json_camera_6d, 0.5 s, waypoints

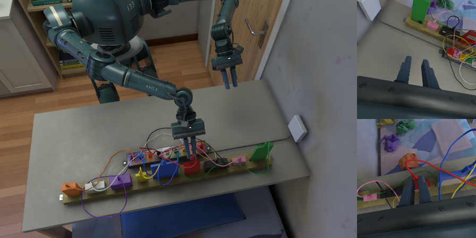R 46 126 971, 14 96 25, -98 17 -10, 10. L 211 -137 1094, 24 93 27, -93 30 -21, 23. Base. Camera 1052, 0 -53 -85
{"right": {"position": [0.046, 0.126, 0.971], "rotation": [0.137, 0.228, -0.964, -0.981, 0.169, -0.100], "gripper": 0.010}, "left": {"position": [0.211, -0.137, 1.094], "rotation": [0.277, 0.200, -0.940, -0.930, 0.302, -0.210], "gripper": 0.023}, "base": [0.000, 0.000, 0.000]}

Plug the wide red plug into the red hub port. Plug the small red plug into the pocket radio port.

{"right": {"position": [0.049, 0.139, 0.995], "rotation": [0.137, 0.225, -0.965, -0.980, 0.170, -0.100], "gripper": 0.000}, "left": {"position": [0.211, -0.137, 1.093], "rotation": [0.277, 0.200, -0.940, -0.930, 0.302, -0.210], "gripper": 0.023}, "base": [0.000, 0.000, 0.000]}
